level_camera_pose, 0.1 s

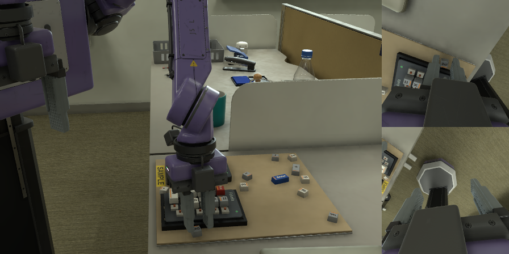R -205 196 420, 0 100 0, -57 0 -82, 94. L 11 422 546, 4 99 -11, -95 0 -30, 24. Base. Camera 466, 0 40 91, 100 1 0
R449549355500600500443500418094 L503606387504599489405500470024 B500500500

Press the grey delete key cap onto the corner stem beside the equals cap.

L503606387504599489405501470024
